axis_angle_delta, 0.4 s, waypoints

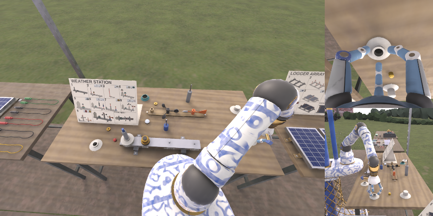R 230 -494 38, -1 0 -100, 85 52 0, 48, tips 0 -32 147, 27 16 147, -28 16 146. Base. Head -14 50. Camera 14 132 755, 62 -16 -77, -25 -97 0

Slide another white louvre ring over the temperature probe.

position: 0.1 0.0 -1.7; rotation: -0.94 -0.32 0.12 0.1; gripper: 4.8; thumb: 0.0 0.0 0.0; index: 0.0 0.0 0.0; middle: -0.1 0.1 0.0
base: 0.0 0.0 0.0
head: 0.2 0.0
